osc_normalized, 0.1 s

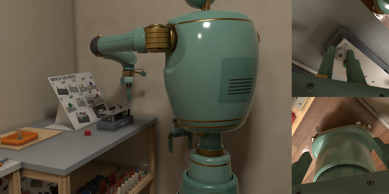R 283 -39 683, 0 0 -100, 0 -100 0, 110. L 510 150 937, 0 0 -100, -90 43 0, 21. Base. Camera -1004 871 1202, 87 -47 -15, -48 -88 0

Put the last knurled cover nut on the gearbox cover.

[0.000, 0.000, 0.000, 0.000, 0.000, 0.000, -1.00, -0.008, 0.003, 0.000, 0.005, 0.000, 0.030, 1.00, 0.000, 0.000, 0.000]
